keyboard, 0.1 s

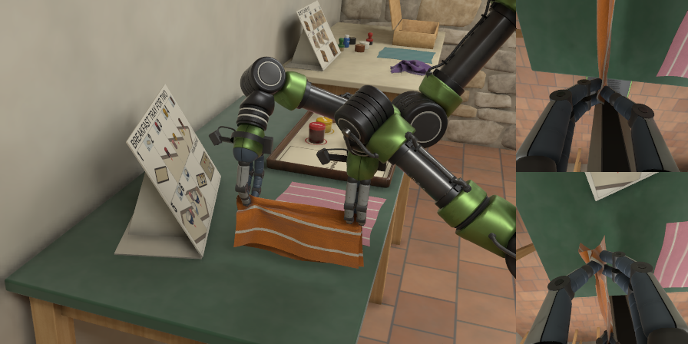R -2 531 1060, 0 100 0, 31 0 95, 0, tips 0 -8 146, 12 5 147, -12 4 147. L 207 529 990, 0 100 0, 31 1 95, 0, tips 0 6 146, 12 -6 147, -12 -5 147. Base. Camera 696, 1 41 91, 100 -4 0

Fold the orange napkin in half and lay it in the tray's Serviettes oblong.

R> s1
